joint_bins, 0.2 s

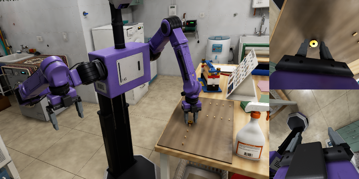R joints 114 118 96 132 -5 -163 90, 259 -460 270, 0 0 -100, 0 -100 0, 94. L joints 135 -15 10 110 15 -27 -23, 444 134 33, 0 0 -100, 63 78 0, 41. Torso joints 804. Base. Camera 908 -674 661, -68 60 -42, 69 72 -9

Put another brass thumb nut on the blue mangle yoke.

128 128 128 128 128 128 128 255 126 128 128 127 127 129 128 112 128 128 128 128
